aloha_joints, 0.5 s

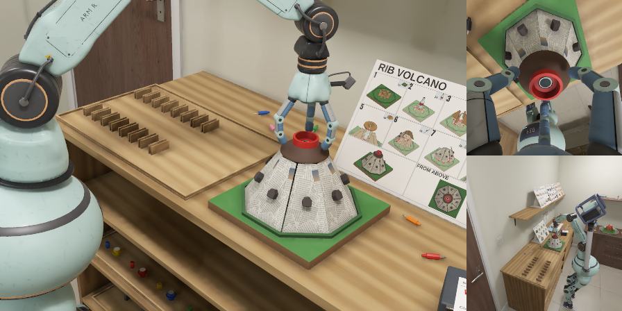R joints 33 30 88 1 56 115, 443 -307 995, -3 -4 -100, -85 -52 4, 87, tips 0 -52 146, 44 26 147, -44 26 146. Torso joints 287. Base. Camera -461 -985 1567, 62 62 -49, 71 -70 3
[0.580, 0.531, 1.540, 0.026, 0.971, 2.005, 0.61, 0.000, -0.052, 0.146, 0.044, 0.026, 0.147, -0.044, 0.026, 0.146, 0.287, 0.000, 0.000, 0.000]

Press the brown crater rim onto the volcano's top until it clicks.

[0.597, 0.373, 1.581, 0.025, 1.087, 1.991, 0.64, 0.000, -0.054, 0.146, 0.046, 0.027, 0.146, -0.046, 0.027, 0.146, 0.287, 0.000, 0.000, 0.000]
